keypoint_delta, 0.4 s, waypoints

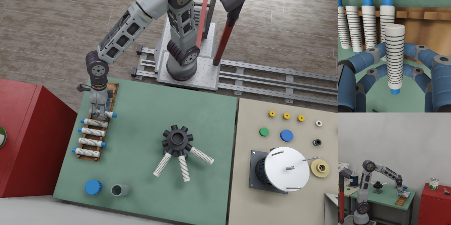R -295 981 311, -14 88 -46, 9 47 88, 17, tips 19 -16 145, 18 17 145, -18 17 145, -18 -16 145. Base. Camera 1804, 0 95 30, 100 0 0

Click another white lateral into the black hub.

R594505442504462461490456427t500534479i500454468m500453467r500547466 B500500500
